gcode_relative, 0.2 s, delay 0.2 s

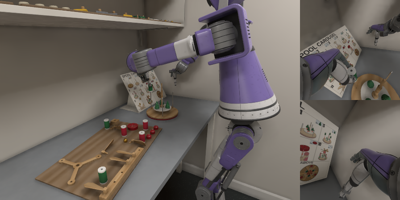R 490 -400 172, 27 -32 -91, 59 -69 42, 96, tips 15 -12 123, 21 106 124, 4 106 125, -13 107 122. L 521 -84 203, -30 -25 -92, -66 75 1, 14, tips 15 -26 124, 15 -63 126, 7 -45 63, -10 -44 56. Base. Camera -135 899 501, 53 -78 -33, -84 -54 -4

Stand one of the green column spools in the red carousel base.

T2 G91 G1 X0.7 Y0.2 Z-3.4 A0.0 B0.0 C0.0 S0.0
